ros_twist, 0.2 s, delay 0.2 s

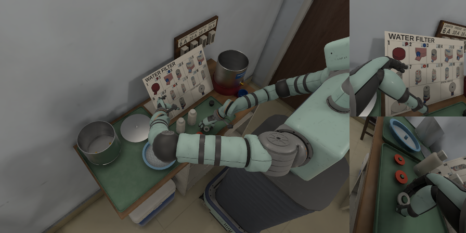R 377 69 818, 0 -1 -100, 63 77 0, 29, tips 13 18 105, 17 60 105, 4 59 105. L 545 186 997, 2 -82 -57, -100 -2 0, 81, tips 13 11 103, 18 -90 104, 3 -90 106. Base. Camera 37 614 1870, 41 -37 -83, -66 -75 0

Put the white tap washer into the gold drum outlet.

right_twist: {linear: {x: 0.001, y: 0.001, z: 0.015}, angular: {x: 0.00, y: 0.00, z: 0.00}}
right_gripper: {position: 0.013}
right_thumb: {thumb_x: 0.002, thumb_y: 0.031, thumb_z: -0.004}
right_index: {index_x: 0.000, index_y: 0.000, index_z: 0.000}
right_middle: {middle_x: 0.000, middle_y: 0.000, middle_z: 0.000}
left_twist: {linear: {x: 0.000, y: 0.000, z: 0.000}, angular: {x: 0.00, y: 0.00, z: 0.00}}
left_gripper: {position: 0.081}
left_thumb: {thumb_x: 0.000, thumb_y: 0.000, thumb_z: 0.000}
left_index: {index_x: 0.000, index_y: 0.000, index_z: 0.000}
left_middle: {middle_x: 0.000, middle_y: 0.000, middle_z: 0.000}
cmd_vel: {linear: {x: 0.000, y: 0.000}, angular: {z: 0.00}}
